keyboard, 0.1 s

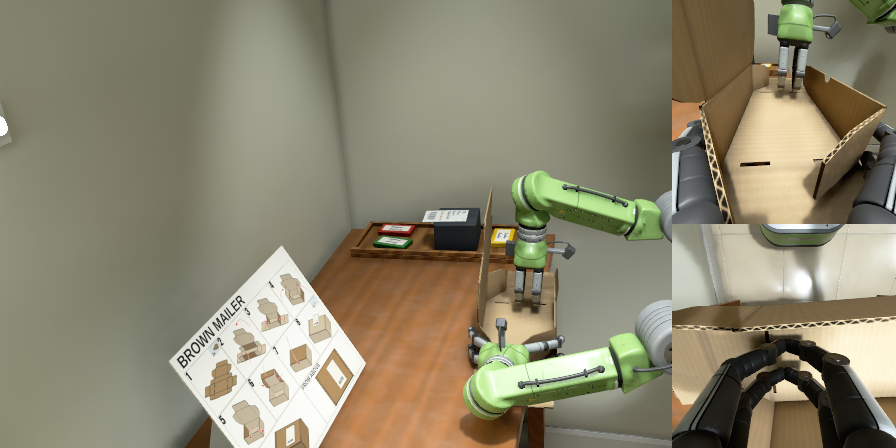R 330 832 1476, -7 100 3, -31 1 -95, 0, tips 18 -3 146, 18 7 146, -18 5 146, -18 -5 146. L 258 833 1305, 34 21 92, 94 0 -34, 126, tips 18 94 132, 18 -80 143, -18 -80 143, -18 94 134. Base. Camera 1638, -4 38 92, 99 12 0

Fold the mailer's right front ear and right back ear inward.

R> a7 s6 k1 q1 l2 L> d1 s1 index 0 -1 0
